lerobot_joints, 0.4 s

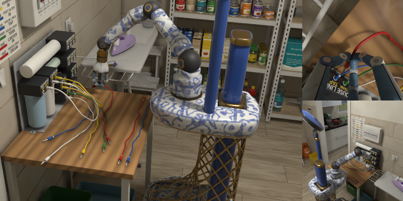R joints 44 53 33 93 143 -39 80, 564 -177 67, 12 2 -99, -27 96 -2, 2, tips 0 -13 147, 8 4 145, -2 4 143. Torso joints 583. Base. Camera -39 1747 1075, 14 -87 -48, -98 -18 4
{"j1.pos": 44.1, "j2.pos": 53.0, "j3.pos": 33.4, "j4.pos": 93.0, "j5.pos": 142.6, "j6.pos": -38.6, "j7.pos": 80.0, "grip.pos": 1, "thumb_x.pos": 0.0, "thumb_y.pos": -12.5, "thumb_z.pos": 146.9, "index_x.pos": 7.9, "index_y.pos": 4.5, "index_z.pos": 145.5, "middle_x.pos": -2.4, "middle_y.pos": 4.1, "middle_z.pos": 142.7, "t1.pos": 582.5, "forward.pos": 0.0, "left.pos": 0.0, "turn_left.pos": 0.0}

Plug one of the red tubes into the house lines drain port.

{"j1.pos": 39.6, "j2.pos": 57.8, "j3.pos": 31.8, "j4.pos": 84.7, "j5.pos": 141.9, "j6.pos": -41.5, "j7.pos": 95.2, "grip.pos": 0, "thumb_x.pos": 0.0, "thumb_y.pos": -0.5, "thumb_z.pos": 140.9, "index_x.pos": -4.1, "index_y.pos": -2.6, "index_z.pos": 138.6, "middle_x.pos": 2.6, "middle_y.pos": -1.8, "middle_z.pos": 138.7, "t1.pos": 583.5, "forward.pos": 0.0, "left.pos": 0.0, "turn_left.pos": 0.0}
